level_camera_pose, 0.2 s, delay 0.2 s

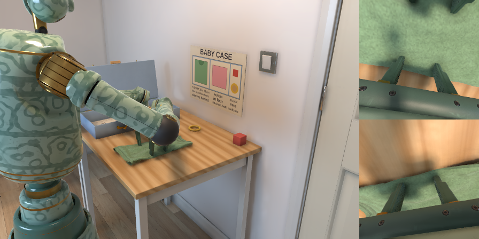R -91 572 1116, -11 98 16, -82 0 -57, 59. L -154 573 1211, 10 98 -16, -83 0 -56, 59. Base. Camera 592, 0 36 93, 100 0 0
R477643529489598516418500443059 L461643553510598484417500444059 B500500500

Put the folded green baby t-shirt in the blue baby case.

R477644529 L461644553
